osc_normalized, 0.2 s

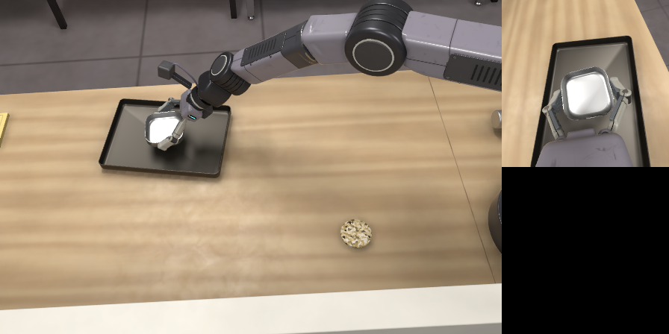R 660 309 39, 50 54 -67, 75 -66 2, 74. Camera 113 595 792, 39 -37 -84, -73 -68 -4

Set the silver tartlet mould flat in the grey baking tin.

[-0.013, 0.003, -0.064, 0.017, 0.010, -0.015, -0.48]
